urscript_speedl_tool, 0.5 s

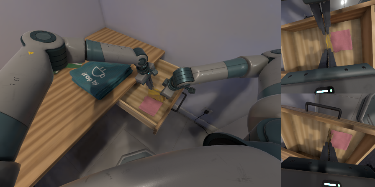R 138 574 403, -14 93 35, -55 22 -81, 4. L 68 579 455, 29 95 5, -55 21 -81, 4. Base. Head -15 55. Camera 1386, 0 82 57, 100 0 0

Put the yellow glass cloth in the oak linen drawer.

speedl(in_tool([0.013, 0.082, 0.042, 0.20, 0.00, -0.07]), a=5) # right
rq_move(255) # right
speedl(in_tool([-0.011, 0.082, 0.042, 0.18, 0.01, 0.05]), a=5) # left
rq_move(248) # left
set_base([0.000, 0.000, 0.000])
set_head([0.00, 0.00])
